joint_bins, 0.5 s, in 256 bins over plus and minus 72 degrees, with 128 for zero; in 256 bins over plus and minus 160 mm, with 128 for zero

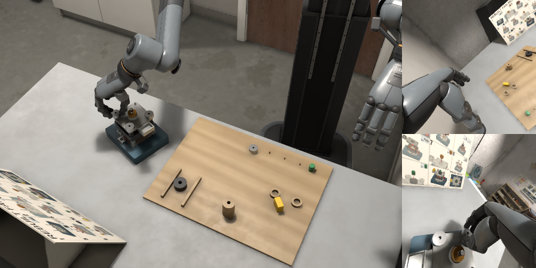R joints -13 56 -6 102 16 -78 92, 432 -575 118, 0 0 -100, 26 -97 0, 16, tips 14 29 123, 25 62 124, 6 61 124, -13 41 57. L joints 23 8 -25 124 10 -103 17, 521 62 316, 0 0 -100, -93 36 0, 96, tips 17 13 122, 29 -106 123, 6 -107 125, -18 -107 121. Torso joints 774. Base. Camera 1204 -132 1038, -62 -16 -77, -21 98 -3

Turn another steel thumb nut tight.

136 123 127 123 127 114 140 0 129 129 128 128 129 129 128 127 127 128 129 128 128 128 128 128 128 128 128 255 128 128 128 128 128 128 128 128 128 128 128 128 128 128 128 128
